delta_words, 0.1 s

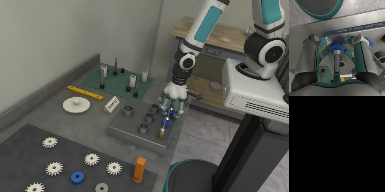R 203 559 764, 0 100 0, -99 0 -12, 47, tips 0 -32 146, 30 -10 146, 18 26 146, -18 26 146, -30 -10 146. Base. Camera 638, 8 54 84, 99 -15 0

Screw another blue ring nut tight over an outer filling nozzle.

R right 0 ccw 26 close 1t500499500i500500500m500501500r500500500l500500499
